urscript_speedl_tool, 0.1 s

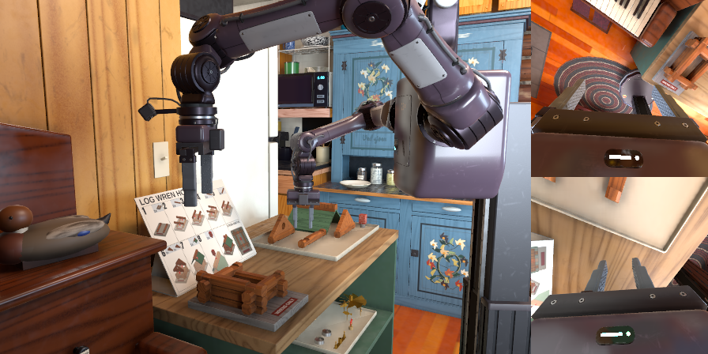R 128 377 1438, 0 100 0, 100 0 -9, 40. L -119 137 750, 0 100 0, 9 0 100, 110. Base. Camera 499, 0 14 99, 100 1 0

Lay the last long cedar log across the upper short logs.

speedl(in_tool([0.233, 0.031, 0.013, -0.07, 0.02, 0.59]), a=5) # right
rq_move(161) # right
speedl(in_tool([0.000, 0.000, 0.000, 0.00, 0.00, 0.00]), a=5) # left
rq_move(0) # left
set_base([0.000, 0.000, 0.00])
